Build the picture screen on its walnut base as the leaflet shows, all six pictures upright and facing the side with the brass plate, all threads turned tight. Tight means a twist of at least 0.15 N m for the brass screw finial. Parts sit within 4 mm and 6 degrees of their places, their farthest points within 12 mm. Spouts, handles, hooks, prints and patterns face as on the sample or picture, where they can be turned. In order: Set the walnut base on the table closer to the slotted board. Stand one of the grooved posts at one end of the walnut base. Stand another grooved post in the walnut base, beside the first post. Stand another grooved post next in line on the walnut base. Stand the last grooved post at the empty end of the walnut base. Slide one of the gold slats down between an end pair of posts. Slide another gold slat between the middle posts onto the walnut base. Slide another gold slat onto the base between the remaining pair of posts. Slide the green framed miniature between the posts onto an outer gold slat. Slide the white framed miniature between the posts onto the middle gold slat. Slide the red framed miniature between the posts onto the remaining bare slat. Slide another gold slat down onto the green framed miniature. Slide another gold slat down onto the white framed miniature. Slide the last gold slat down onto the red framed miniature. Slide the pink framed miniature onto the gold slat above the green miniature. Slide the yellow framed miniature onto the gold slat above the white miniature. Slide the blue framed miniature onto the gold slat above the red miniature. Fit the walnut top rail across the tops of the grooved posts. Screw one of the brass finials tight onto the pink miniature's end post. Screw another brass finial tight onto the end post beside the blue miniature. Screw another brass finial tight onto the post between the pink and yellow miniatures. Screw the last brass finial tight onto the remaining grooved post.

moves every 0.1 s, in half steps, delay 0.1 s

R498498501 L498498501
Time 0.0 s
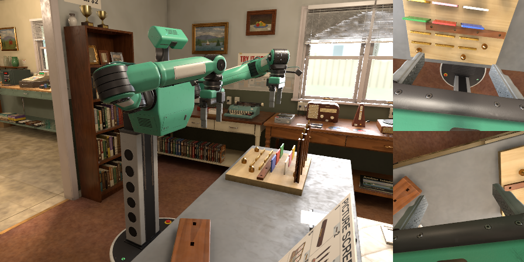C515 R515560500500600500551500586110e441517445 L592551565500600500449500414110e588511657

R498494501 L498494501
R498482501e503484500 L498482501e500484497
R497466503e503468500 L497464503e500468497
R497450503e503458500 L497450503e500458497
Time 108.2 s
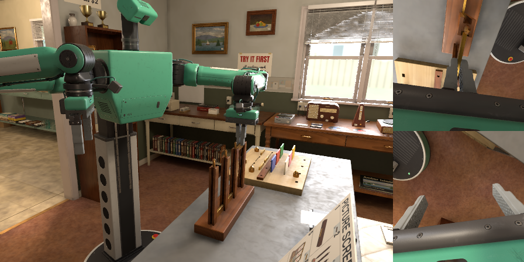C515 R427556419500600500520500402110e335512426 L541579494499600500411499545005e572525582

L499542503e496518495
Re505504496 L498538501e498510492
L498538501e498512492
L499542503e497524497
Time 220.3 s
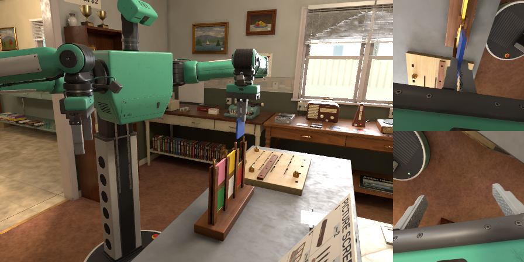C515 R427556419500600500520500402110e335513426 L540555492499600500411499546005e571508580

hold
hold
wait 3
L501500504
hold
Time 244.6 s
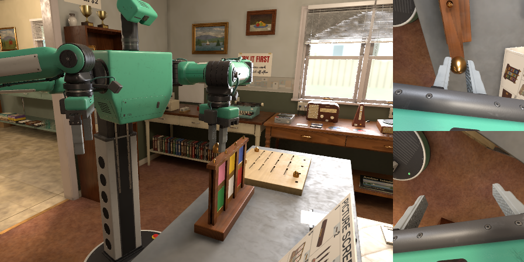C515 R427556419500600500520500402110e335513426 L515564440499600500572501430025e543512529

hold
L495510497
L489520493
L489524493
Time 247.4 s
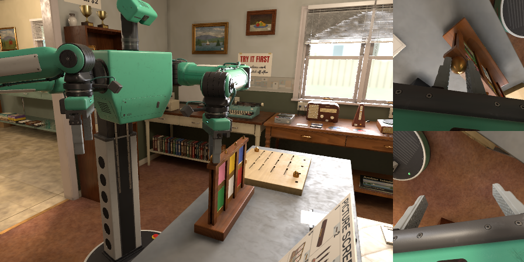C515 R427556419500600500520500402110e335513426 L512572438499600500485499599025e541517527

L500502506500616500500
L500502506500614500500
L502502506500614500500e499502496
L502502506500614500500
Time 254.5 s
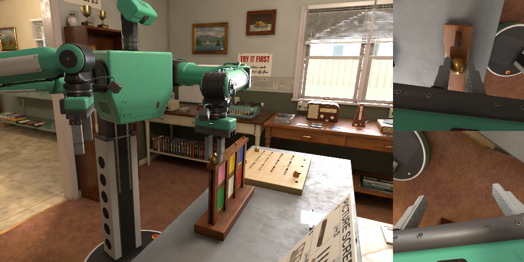C515 R427556419500600500520500402110e335513426 L512572438500600500423500563025e541517527

L499500504500614500500
L499500504500614500500e496502495
L499500504500616500500
L501500504500614500500
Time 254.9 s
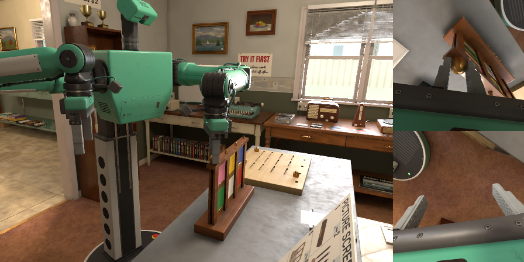C515 R427556419500600500520500402110e335513426 L512572438500600500495500600025e541517527

L501500504500614500500e496502495
L501500504500614500500
L499500503500614500500
L499500503500612500500e494502495
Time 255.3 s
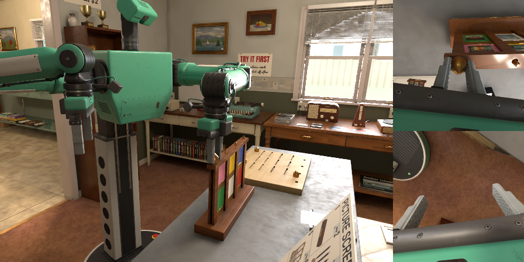C515 R427556419500600500520500402110e335513426 L513572438500600500570500571025e541517527

L499500504500596500500
L501500504500574500510
L501500504500542500509
hold
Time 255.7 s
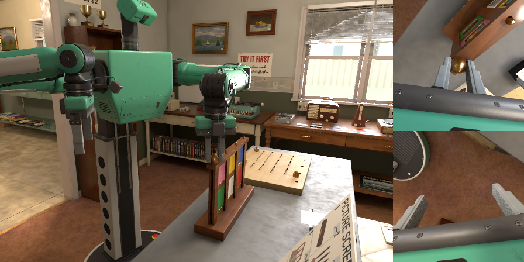C515 R427556419500600500520500402110e335513426 L513572438500600501600500506035e541518527

hold
L499496503500494500500
L499496503500468500500
L499498503500436500500e497496497
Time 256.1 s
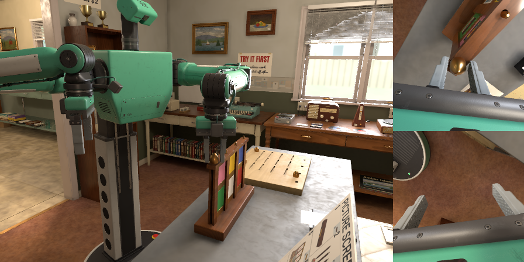C515 R427556419500600500520500402110e335513426 L513572438500600501600500507034e541518527

L499498504500408500500
L501496504500394500500
L499498504500388500500e497502497
L499498504500386500500
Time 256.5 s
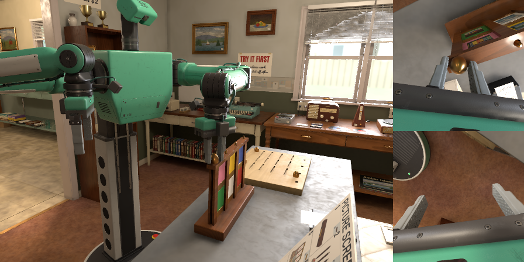C515 R427556419500600500520500402110e335513426 L513572438499600501573500568034e541517527

L499498503500384500500
L499500503500384500500e496500495
L499498503500386500500
L501496504500386500500
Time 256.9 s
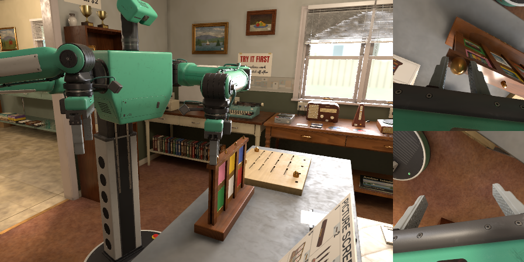C515 R427556419500600500520500402110e335513426 L512573438499600500509500600034e541517527

L501498504500386500500e497500497
L501498504500386500500
L499498504500386500500
L499500504501388502500e496502495
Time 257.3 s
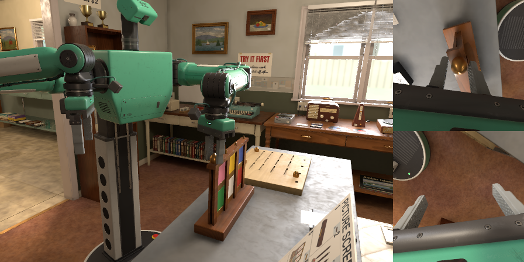C515 R427556419500600500520500402110e335513426 L513572438500600500432500573034e541517527

L499498503500386500500
L501496502500384500500e496498495
L499498504501386502500
L501498504501388502500e496500495
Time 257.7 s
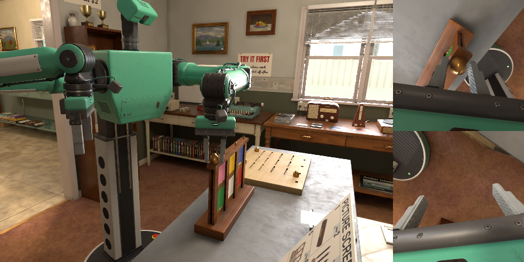C515 R427556419500600500520500402110e335513426 L512573438500600500400500499034e541517527

L499498504500400500500
L499498504500418500500
L499498504500450500500
hold
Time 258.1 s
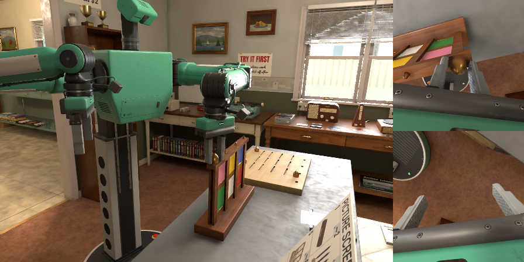C515 R427556419500600500520500402110e335513426 L512572438499600500426499433034e541517528

L499498503500498500500
L499498503500500500466
hold
hold
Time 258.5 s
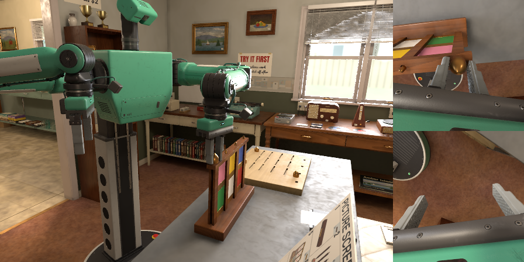C515 R427556419500600500520500402110e335513426 L512573438499600500432500427025e541517527

hold
L501498504500506500500
L501498504500534500500e497498497
L499498504500564500500
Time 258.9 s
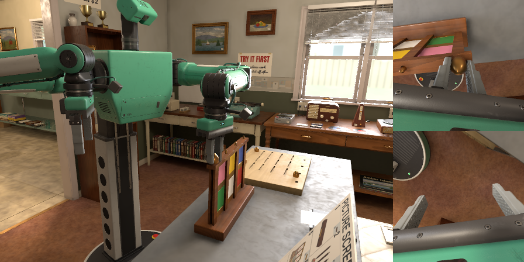C515 R427556419500600500520500402110e335513426 L512573438499600500428500430025e541517527

L499498504500590500500
L499498504500606500500e496502495
L499498504500614500500
L499498504498614501500e496500495
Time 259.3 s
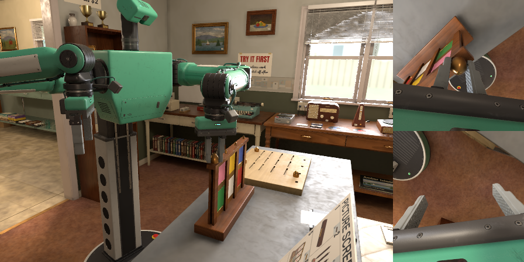C515 R427556419500600500520500402110e335513426 L512573438499600500400499491025e541517527

L499498504498614501500
L499498503500614500500
L499498503500614500500e494502495
L499498503500614500500
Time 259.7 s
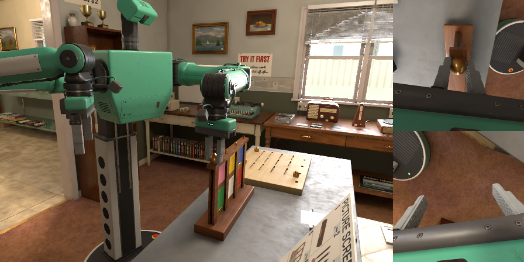C515 R427556419500600500520500402110e335513426 L512573438500600501426499567025e541517527

L501498504500614500500
L501498504498614501500e499500496
L501498504498614501500
L499498504500616500500
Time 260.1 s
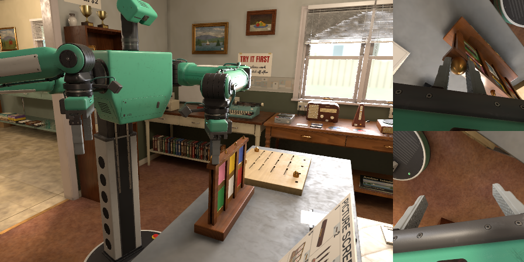C515 R427556419500600500520500402110e335513426 L513573438500600500500500600025e541517527

L499498503500614500500
L499498503500614500500e496496495
L499498504500614500500
L499498504500612500500
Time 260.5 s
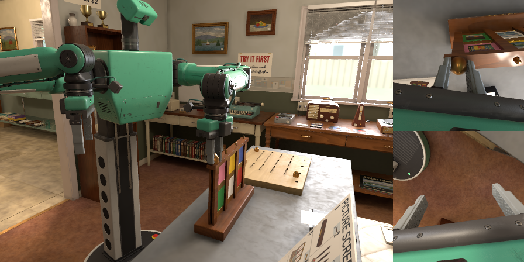C515 R427556419500600500520500402110e335513426 L513573438500600500574500567025e541517527

L499498504500602500500
L501498504500584500500
L501498504501550502500
hold
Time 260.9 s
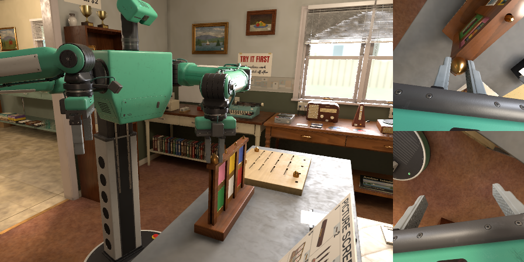C515 R427556419500600500520500402110e335513426 L513573438500600500600500504025e541518527

L499498504500502500500
hold
hold
L499498503500500500510
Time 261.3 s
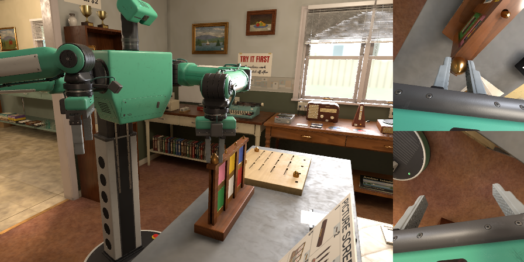C515 R427556419500600500520500402110e335513426 L513573438500600500600500503025e541518527

L499498503500500500509
hold
hold
L501498504500494500500e497492497
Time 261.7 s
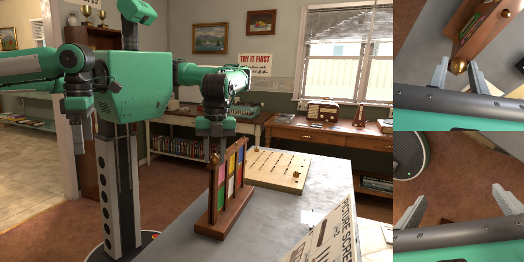C515 R427556419500600500520500402110e335513426 L512573438500600500600500503034e541518527

L501498504500470500500
L501496504500440500500
L499498504500412500500
L499498504500394500500e497500497
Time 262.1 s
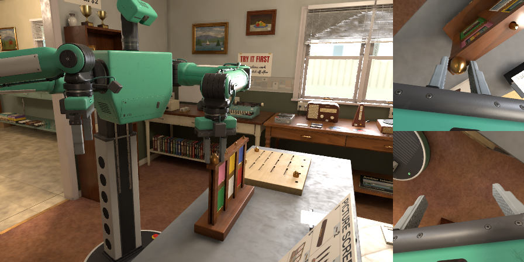C515 R427556419500600500520500402110e335513426 L513573438500600500595500532034e541517527

L499498503500388500500
L499496503500386500500
L499498504500386500500e497500497
L501498504500386500500
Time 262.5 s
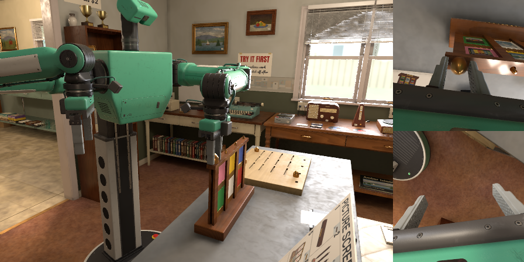C515 R427556419500600500520500402110e335513426 L512573438500600500532500595034e541517527

L501498504500386500500
L499500504500386500500e496500495
L499498503500386500500
L499496503500384500500
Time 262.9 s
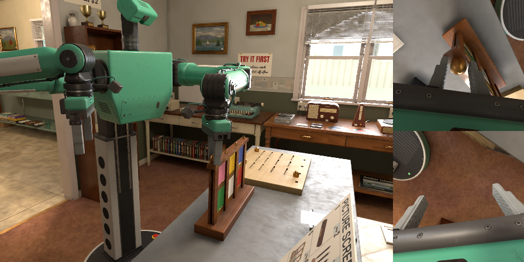C515 R427556419500600500520500402110e335513426 L513573438500600500460500592034e541517527

L499498504501386502500e496502495
L501498504500386500500
L501498504500386500500e496498495
L499498503500386500500
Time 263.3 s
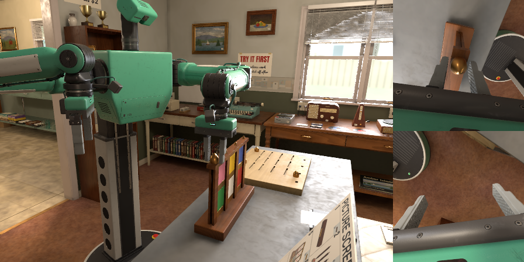C515 R427556419500600500520500402110e335513426 L513573438499600500403499522034e541517527

L499498503500386500500e496500495
L499498504501386502500
L499498504501386502500e499500496
L501498504500386500500
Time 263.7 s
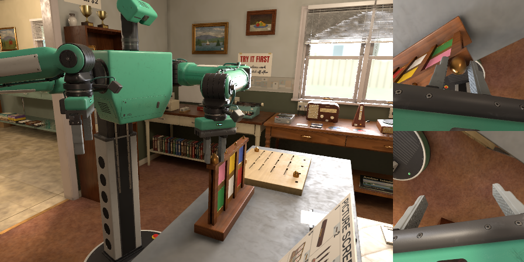C515 R427556419500600500520500402110e335513426 L512573438499600500413499451034e541517527

L499498503500386500500
L499498503500388500500e497500497
L499498504500402500500
L501496504500422500500
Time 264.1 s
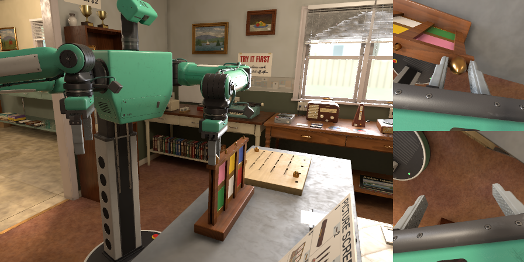C515 R427556419500600500520500402110e335513426 L512573438500600500483500401034e541517527

L499498504500454500500
hold
hold
L501498502500500500466
